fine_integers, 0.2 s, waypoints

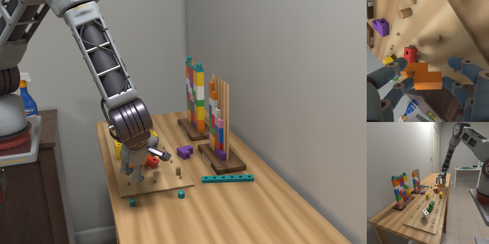R 637 -246 911, 15 66 -74, -59 -54 -60, 61, tips 19 -38 147, 18 38 146, -18 30 148, -18 -30 148. Camera 498 -1220 1386, 24 91 -35, 96 -27 -4
63727,-24606,91093,-22578,8217,1121,6083,1853,-3849,14682,1842,3834,14648,-1842,2968,14807,-1842,-2971,14804

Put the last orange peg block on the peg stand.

62883,-24446,90999,-20916,11816,1997,6060,1807,-3845,14698,1842,3867,14628,-1842,1836,14605,-1842,-1840,14601
